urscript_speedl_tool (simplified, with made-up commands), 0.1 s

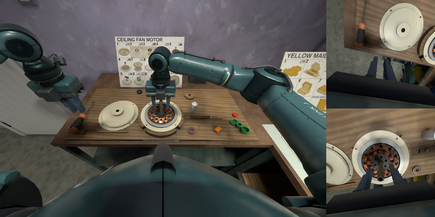R -10 358 337, 0 100 -1, 100 0 -1, 48. L -304 288 258, 0 100 1, 100 0 0, 18. Base. Head 0 48. Camera 463, 0 74 67, 100 0 0

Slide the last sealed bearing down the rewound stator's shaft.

right: speedl(in_tool([0.002, -0.002, -0.044, 0.00, 0.00, 0.00]), a=5)
right: rq_move(144)
left: speedl(in_tool([0.000, 0.000, 0.000, 0.00, 0.00, 0.00]), a=5)
left: rq_move(214)
set_base([0.000, 0.000, 0.00])
set_head([0.00, 0.00])
